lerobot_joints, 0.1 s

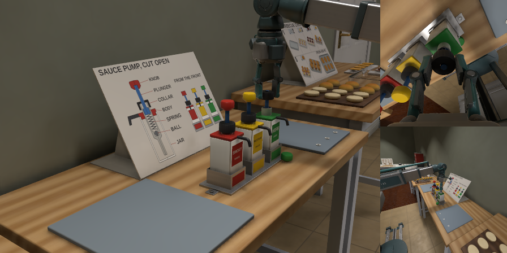R joints -1 100 98 98 0 -100 -143, 697 14 190, 0 0 -100, -58 -81 0, 37. Torso joints 639. Base. Camera 225 993 425, 57 -77 -29, -80 -59 -1
{"j1.pos": -1.2, "j2.pos": 99.5, "j3.pos": 98.4, "j4.pos": 98.4, "j5.pos": 0.2, "j6.pos": -99.8, "j7.pos": -143.3, "grip.pos": 38, "t1.pos": 639.4, "forward.pos": 0.0, "left.pos": 0.0, "turn_left.pos": 0.0}

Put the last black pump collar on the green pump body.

{"j1.pos": -1.2, "j2.pos": 99.1, "j3.pos": 97.8, "j4.pos": 97.8, "j5.pos": 0.2, "j6.pos": -99.3, "j7.pos": -143.3, "grip.pos": 0, "t1.pos": 639.3, "forward.pos": 0.0, "left.pos": 0.0, "turn_left.pos": 0.0}
